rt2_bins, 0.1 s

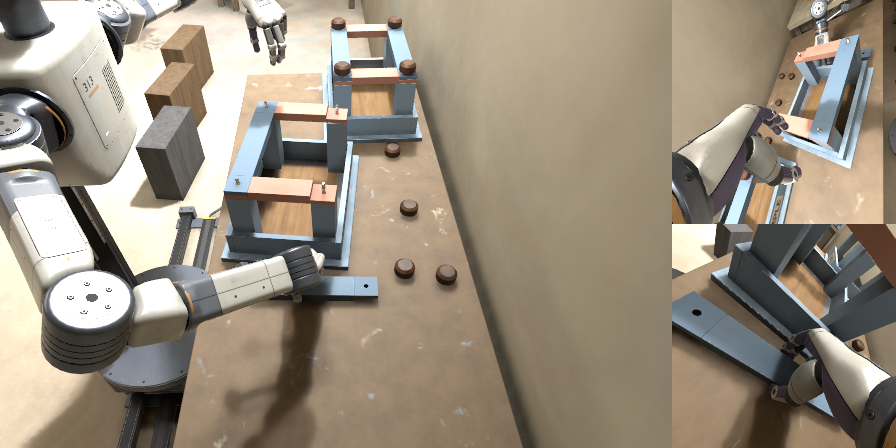R 491 -228 18, 0 0 -100, 4 100 0, 45, tips 15 18 124, 24 78 125, 6 77 125, -10 40 63, -21 39 57. L 420 260 309, 0 0 -100, -65 76 0, 63, tips 15 -8 124, 24 -86 126, 6 -86 126, -10 -40 66, -21 -39 60. Camera 560 -798 821, 2 68 -73, 100 -3 -1

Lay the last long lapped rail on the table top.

0 128 128 136 128 128 125 176 127 130 128 128 127 128 128 126 127 128 128 128 128 128 127 128 128 128 128 128 128 87 128 128 128 128 128 128 128 128 128 128 128 128 128 128 128
